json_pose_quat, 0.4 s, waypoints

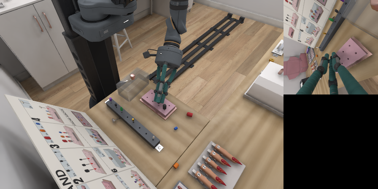R 565 -102 64, 34 -71 -62, -91 -8 -41, 13. Base. Camera 805 -410 577, -46 43 -78, 71 70 -4
{"arm": {"position": [0.565, -0.102, 0.064], "rotation": [0.123, 0.603, -0.668, 0.419], "gripper": 0.013}, "base": [0.000, 0.000, 0.000]}

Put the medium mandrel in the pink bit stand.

{"arm": {"position": [0.565, -0.102, 0.058], "rotation": [0.124, 0.603, -0.668, 0.419], "gripper": 0.007}}
